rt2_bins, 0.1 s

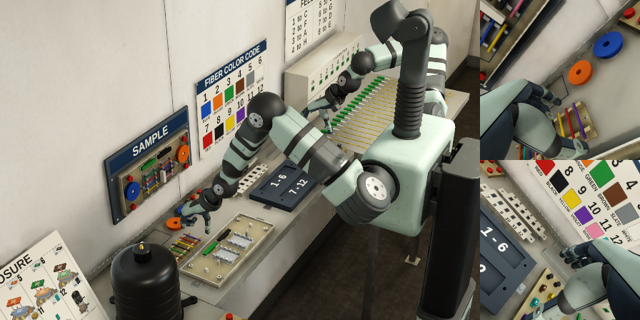R 429 -291 177, 0 1 -100, 100 0 0, 81, tips 13 -10 103, 18 89 104, 3 90 105, -11 90 102. L 562 197 52, 3 -1 -100, -97 -23 -3, 40, tips 12 -4 105, 12 -76 105, 5 -36 62, -8 -34 55. Base. Camera -364 1410 1194, 46 -72 -52, -85 -52 -2

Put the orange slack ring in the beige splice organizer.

0 128 128 128 128 128 128 0 128 128 128 128 128 128 128 128 128 128 128 128 141 124 128 128 129 142 121 128 128 128 128 128 128 128 128 128 128 128 128 128 128 128
